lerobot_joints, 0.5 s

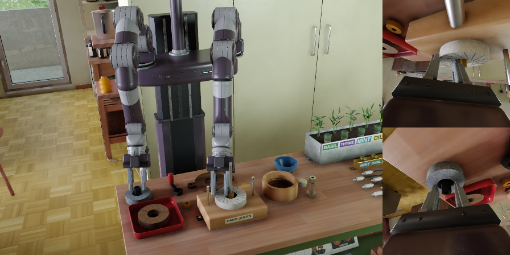R joints 17 55 62 77 0 -39 0, 362 -282 47, 39 -12 -91, 30 96 0, 38. L joints -23 68 46 54 0 -30 -5, 540 -18 78, 62 -27 -74, 45 89 6, 33. Torso joints 912. Base. Camera 1555 -349 807, -89 21 -41, 25 97 -5
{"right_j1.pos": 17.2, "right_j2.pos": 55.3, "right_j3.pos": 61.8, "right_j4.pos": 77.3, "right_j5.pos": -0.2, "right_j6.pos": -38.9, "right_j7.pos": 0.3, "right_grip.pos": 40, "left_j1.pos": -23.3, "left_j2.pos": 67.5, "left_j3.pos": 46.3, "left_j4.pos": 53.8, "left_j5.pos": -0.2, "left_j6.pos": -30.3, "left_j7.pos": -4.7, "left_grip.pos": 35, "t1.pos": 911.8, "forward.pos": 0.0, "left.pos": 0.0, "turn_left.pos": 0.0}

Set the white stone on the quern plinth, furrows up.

{"right_j1.pos": 17.3, "right_j2.pos": 55.2, "right_j3.pos": 61.8, "right_j4.pos": 77.4, "right_j5.pos": -0.6, "right_j6.pos": -38.9, "right_j7.pos": 0.1, "right_grip.pos": 0, "left_j1.pos": -23.6, "left_j2.pos": 66.5, "left_j3.pos": 46.6, "left_j4.pos": 54.5, "left_j5.pos": 0.1, "left_j6.pos": -30.2, "left_j7.pos": -4.9, "left_grip.pos": 51, "t1.pos": 911.8, "forward.pos": -0.1, "left.pos": -0.1, "turn_left.pos": 0.0}
